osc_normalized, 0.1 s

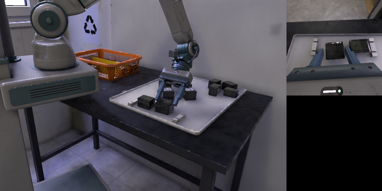R 361 -282 47, -66 -26 -71, -37 93 0, 62. Base. Camera -158 -853 379, 54 75 -38, 82 -58 3

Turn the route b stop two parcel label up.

[0.002, 0.000, -0.018, 0.000, 0.000, 0.000, -0.13, 0.000, 0.000, 0.000]
